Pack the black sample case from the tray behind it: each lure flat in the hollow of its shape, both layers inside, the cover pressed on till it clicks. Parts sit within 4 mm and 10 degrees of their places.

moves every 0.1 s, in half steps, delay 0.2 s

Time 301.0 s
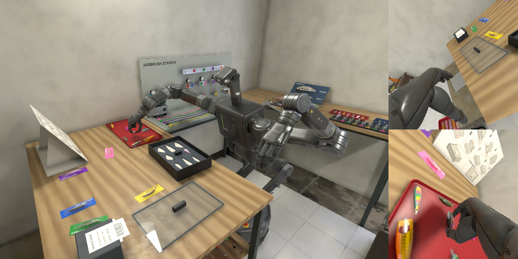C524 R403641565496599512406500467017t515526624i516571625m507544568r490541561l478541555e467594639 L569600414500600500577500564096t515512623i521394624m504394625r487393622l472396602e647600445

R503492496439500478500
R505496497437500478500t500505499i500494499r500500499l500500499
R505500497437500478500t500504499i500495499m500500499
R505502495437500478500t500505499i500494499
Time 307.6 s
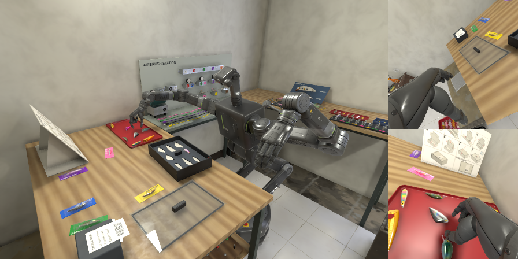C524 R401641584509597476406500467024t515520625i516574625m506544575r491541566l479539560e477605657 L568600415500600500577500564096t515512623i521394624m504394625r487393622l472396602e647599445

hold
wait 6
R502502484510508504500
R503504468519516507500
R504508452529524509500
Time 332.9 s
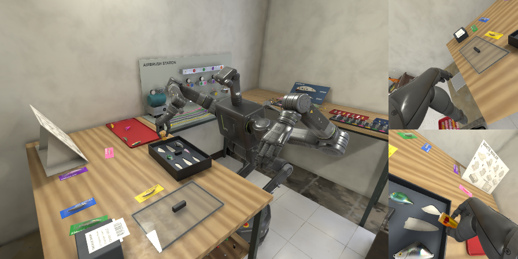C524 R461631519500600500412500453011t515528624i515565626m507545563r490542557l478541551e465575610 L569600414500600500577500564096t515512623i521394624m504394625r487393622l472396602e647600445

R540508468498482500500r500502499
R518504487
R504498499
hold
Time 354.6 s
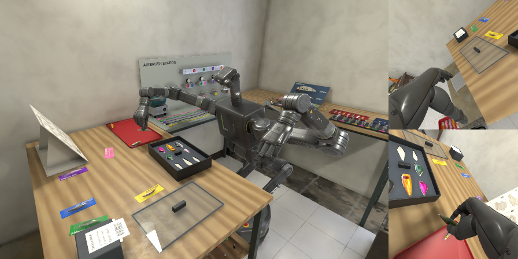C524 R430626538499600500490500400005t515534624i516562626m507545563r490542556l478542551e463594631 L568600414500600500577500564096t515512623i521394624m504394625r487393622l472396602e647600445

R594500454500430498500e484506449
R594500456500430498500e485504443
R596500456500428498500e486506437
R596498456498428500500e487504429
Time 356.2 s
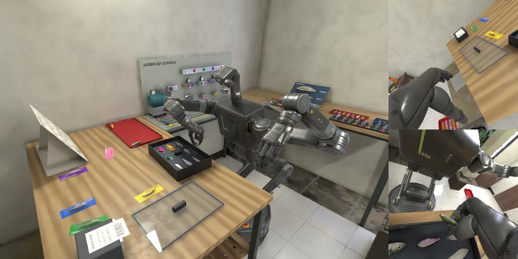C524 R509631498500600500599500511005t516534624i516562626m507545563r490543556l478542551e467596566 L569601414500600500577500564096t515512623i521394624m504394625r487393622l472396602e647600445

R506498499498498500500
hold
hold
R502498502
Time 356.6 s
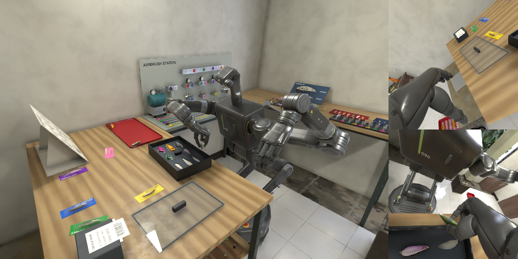C524 R511631497500600500599500514005t516534624i516562626m507545563r490543556l478542551e468597563 L568600414500600500577500564096t515512623i521394624m504394625r487393622l472396602e647600445

hold
hold
R501500504
hold
hold
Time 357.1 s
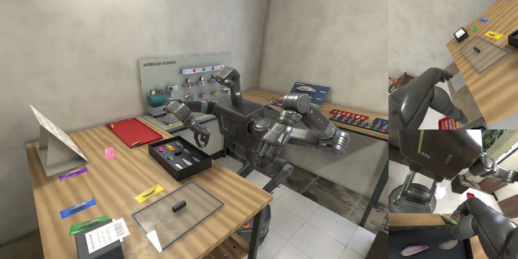C524 R511631497500600500599500514005t516534624i516562626m507545563r490543556l478542551e468597563 L569601414500600500577500564096t515512623i521394624m504394625r487393622l472396602e647600445

hold
B501499501
B508496511
B521490529
B533484544
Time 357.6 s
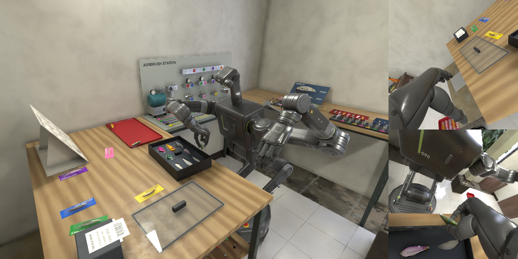C524 R511631497500600500599500515005t516534624i516562626m507545563r490543556l478542551e467597562 L570600414500600500576500565096t515512623i521394624m504394625r487393622l472396602e647600446

B537482549
B532485542
B519491525
hold
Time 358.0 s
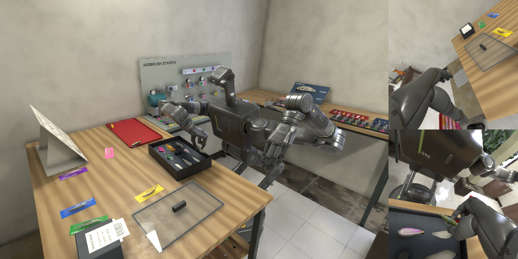C524 R504632487500600500596500526005t516534624i516562626m507545563r490543556l478542551e452597545 L572600412500600500568500573096t515512623i521394624m504394625r487393622l472396602e647600453

hold
hold
hold
hold
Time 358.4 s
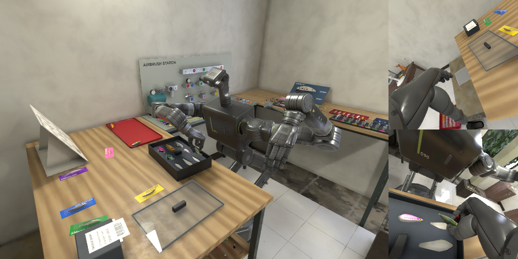C524 R505631485500600500596500529005t516534624i516562626m507545563r490543556l478542551e451597543 L575600412499600500566500575096t515512623i521394624m504394625r487393622l472396602e647599455

R494500501500500500500
hold
hold
hold
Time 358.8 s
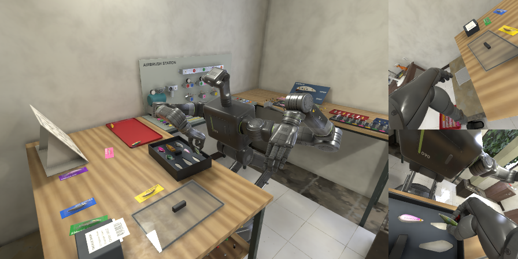C524 R504632485500600500596500529005t516534624i516562626m507545563r490543556l478542551e451597543 L574601412500600500566500575096t515512623i521394624m504394625r487393622l472396602e647600454

hold
R500498502
hold
hold
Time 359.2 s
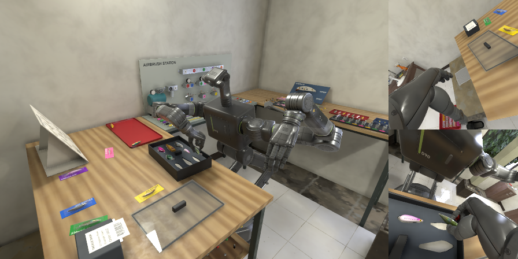C524 R504632485500600500596500529005t516534624i516562626m507545563r490543556l478542551e451597543 L574601412500600500566500575096t515512623i521394624m504394625r487393622l472396602e647600454

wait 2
R500502502500482500500
R500508500500464500500
R502510498500454500500
R502514498500456500500e531494468
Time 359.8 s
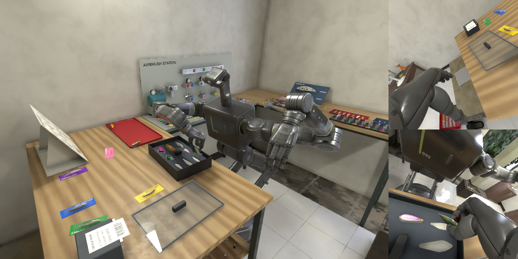C524 R504632485500600500593500536005t516534624i516562626m507545563r490543556l478542551e453598540 L574600412500600500566500575096t515512623i521394624m504394625r487393622l472396602e647600454

R500526502500472500500e519488483
R499536504e507498491
R499536504
R500528502t501507498i500493498
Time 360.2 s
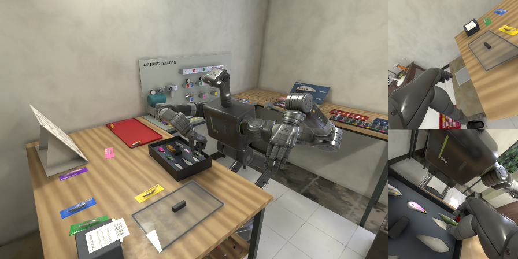C524 R504637484500600500582500557005t516534624i516562626m507545563r490543556l478542551e456598537 L574601412500600500566500575096t515512623i521394624m504394625r487393622l472396602e647600454

R500516502t500502499i500497499
R502508502t500499500i500501500
Rt500499500
Rt500499500i500502500
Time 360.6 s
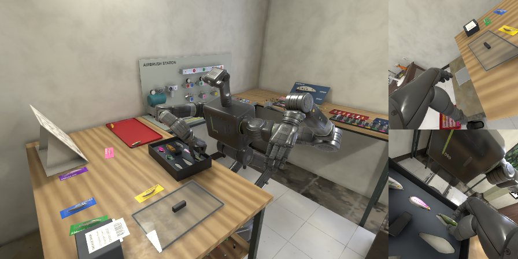C524 R504642484500600500582500557006t516533624i515562626m507545563r490543556l478542551e456600537 L574601412500600500566500575096t515512623i521394624m504394625r487393622l472396602e647600454

R503498505t500498500i500502500
R505496507t500497500i500503500
R500496502
R490498496i500501500m500499503r500499502l500499501
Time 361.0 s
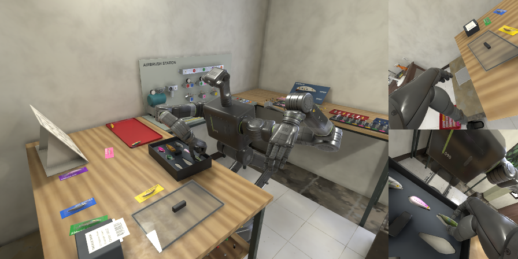C524 R505642484500600500582500557009t516531624i516564626m507545563r490543556l478542551e456600537 L574600412500600500566500575096t515512623i521394624m504394625r487393622l472396602e647600454

R490498496m500499506r501496503l500500503
Ri500499500m499500507r500499505l500499503
Rr500499504l501498506
Rm500501504r500501505
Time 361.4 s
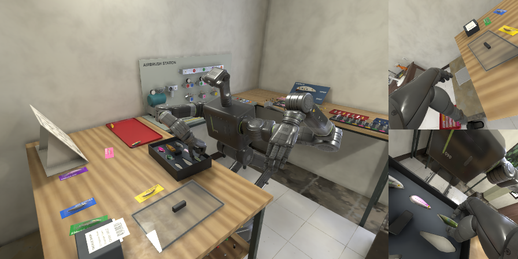C524 R503642484500600500582500557011t515529624i516566626m507543567r490540558l478541553e456600537 L574601412500600500566500575096t515512623i521394624m504394625r487393622l472396602e647600454

Rm500500502l500500503
R500484502m500500502r500500503l500500502
R499460504m500500502
R490432513500506502500r500500502e498460514
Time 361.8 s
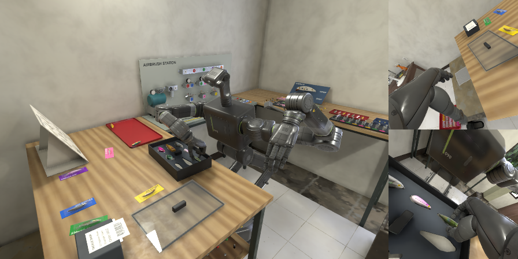C524 R504642484500600500582500557011t515529624i516566626m506544572r490541564l478540558e456600536 L574601412500600500566500575096t515512623i521394624m504394625r487393622l472396602e647600454

R471410528500518500500m500500502r500499501e480450537
R446410548500530500500t499497500i499502500e457454566
R425428565500538500500e441468592
R413454577500542500500t500497500e434484611
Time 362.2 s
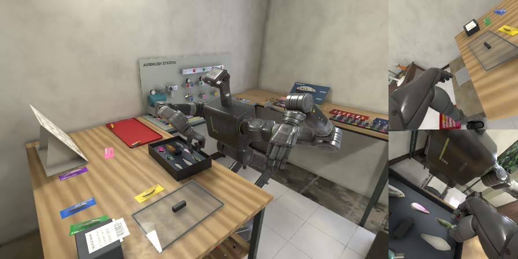C524 R498626488500600500588500548012t515528624i515566626m506544574r490540566l478539559e452592544 L574601412500600500566500575096t515512623i521394624m504394625r487393622l472396602e647600454

R406472580500548500500e436494622
R404486582500550500500e443504629
R406494580500552500500e455508629
R408496581500554500500e467510632
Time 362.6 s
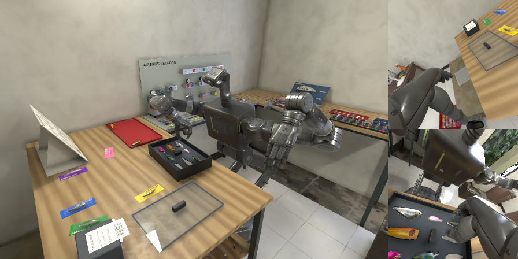C524 R482620502500600499597501522015t515525624i515567626m506544574r490540566l478539559e440590568 L574600412500600500566500575096t515512623i521394624m504394625r487393622l472396602e647600454

R408496581500558500500e479508630
R409498579500560500500e490512630
R411498577500560500500e499514619
R411498577500560500500e508518617
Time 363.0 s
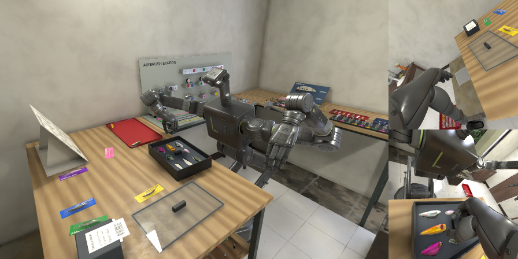C524 R464619517499600499599500484015t515525624i515567626m506544574r490540566l478539559e435592595 L574600412500600500566500575096t515512623i521394624m504394625r487393622l472396602e647600454

R411498577500562500500e515514608
R411498577500562500500
R413498575500562500500
R413498575500564500500
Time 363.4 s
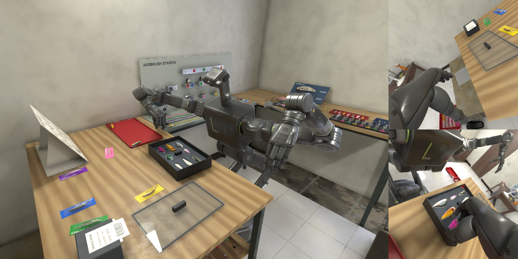C524 R446619533500600499583500444015t515525624i515567626m506544574r490540566l478539559e438595617 L574600412500600500566500575096t515512623i521394624m504394625r487393622l472396602e647600454

R414498573500564500500
R414498573500564500500e530516567
R415498574500562502500e531514558
R415498574500562502500e530514551
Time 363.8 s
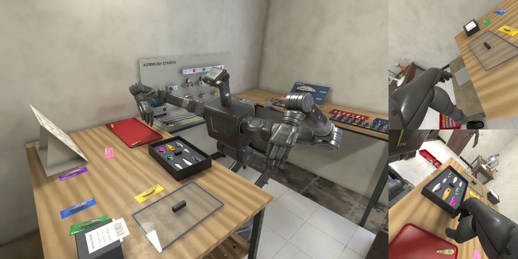C524 R429619547500600499551499414016t515525624i515567626m506544574r490540566l478539559e444600633 L574600412500600500566500575096t515512623i521394624m504394625r487393622l472396602e647600454

R414498573500562500500e528514543
R414498573500564500500
R411498575502564500500
R411498575502562502500
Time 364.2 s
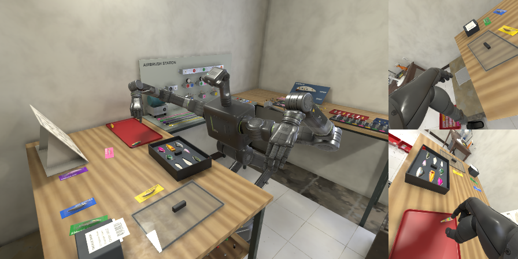C524 R411619562500600499510499401016t515525624i515567626m506544574r490540566l478539559e449603642 L574600412500600500566500575096t515512623i521394624m504394625r487393622l472396602e647600454

R411498575502560502500
R411502575500560502500
R411504575500558500500
R409506575500556500500
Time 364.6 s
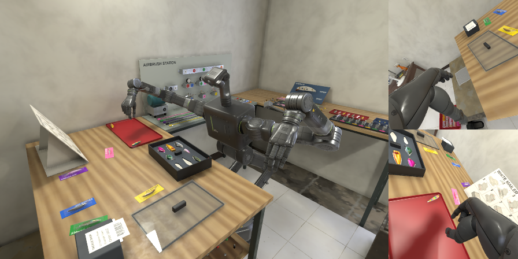C524 R391619579500600500462500407016t515525624i515567626m506544574r490540566l478539559e452605646 L574600412500600500566500575096t515512623i521394624m504394625r487393622l472396602e647600454

R407510576502554500500
R407512578502552502500e494492487
R407514578502550502500e487488482
R404516580502548502500e480484473
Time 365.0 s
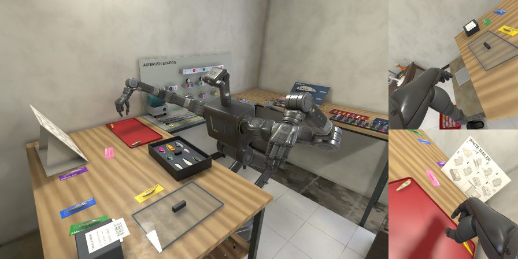C524 R375621593501600499434500425016t515525624i515567626m506544574r490540566l478539559e451604645 L574600412500600500566500575096t515512623i521394624m504394625r487393622l472396602e647599455

R403520578502542502500e474482459 Le496504497
R412520569502534502500
R426516559502528502500
R451508539502518502500
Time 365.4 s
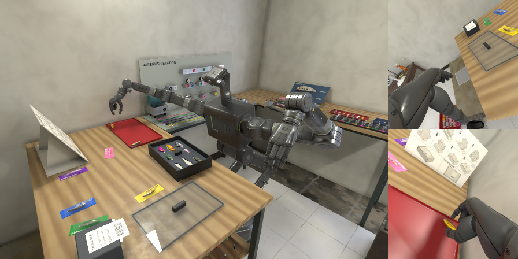C524 R354626611500600499413500452016t515525624i515567626m506544574r490540566l478539559e446601637 L574600412500600500566500575096t515512623i521394624m504394625r487393622l472396602e647600455

R477502519
hold
hold
hold
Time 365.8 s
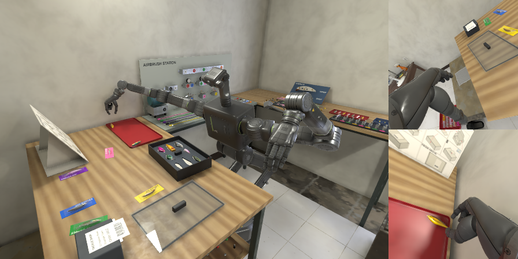C524 R348627616500600500409500459016t515525624i515567626m506544574r490540566l478539559e443599631 L574600412500600500566500575096t515512623i521394624m504394625r487393622l472396602e647600455

R502498498500500500500
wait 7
R500496498
hold
hold
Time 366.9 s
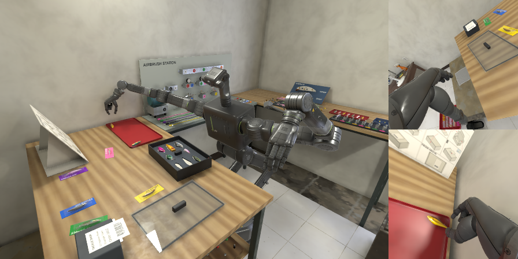C524 R348627616500600500409500459016t515525624i515567626m506544574r490540566l478539559e443599631 L574600412500600500566500575096t515512623i521394624m504394625r487393622l472396602e647600454

hold
R499520492
R498544486
R495564481
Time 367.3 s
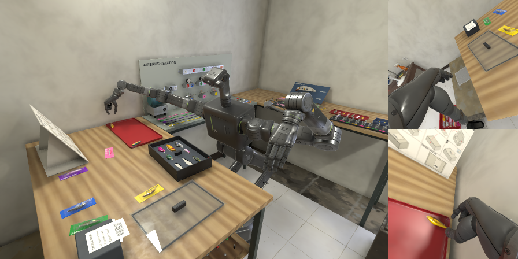C524 R347627616500600500409500459016t515525624i515567626m506544574r490540566l478539559e443600631 L574600412500600500566500575096t515512623i521394624m504394625r487393622l472396602e647600455

R495570479498502500500
R497568481
R498560489
R501544496
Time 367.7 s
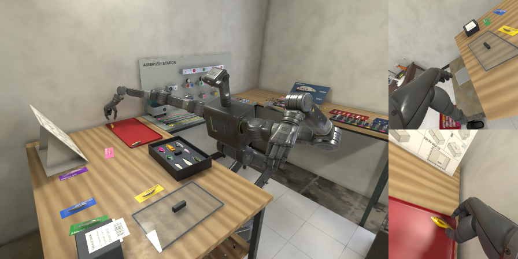C524 R346642611500600500409500459016t515525624i515567626m506544574r490540566l478539559e443605633 L574600412500600500566500575096t515512623i521394624m504394625r487393622l472396602e647600455

R502530498t500503500i500495500
R502514500t500506500i501493500
R502506500i501493500
R500500500t500501500i500497499
